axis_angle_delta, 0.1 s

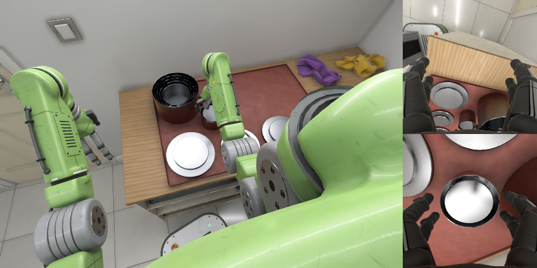R 508 -332 91, 0 0 -100, 79 62 0, 112, tips 19 -66 145, 18 62 146, -18 62 145, -18 -64 146. L 515 121 219, 0 0 -100, 100 0 0, 126, tips 18 74 147, 18 -74 147, -18 -74 147, -18 74 147. Base. Head -30 60. Camera 91 -34 773, 43 -25 -87, -50 -87 0

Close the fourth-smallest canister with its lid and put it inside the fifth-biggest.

right position: 0.0 0.0 0.0; gripper: 10.3; thumb: 0.0 0.7 0.1; index: 0.0 -0.3 0.1; middle: 0.0 -0.2 0.2; ring: 0.0 0.4 0.1
left position: 0.0 0.0 0.0
base: 0.0 0.0 0.0
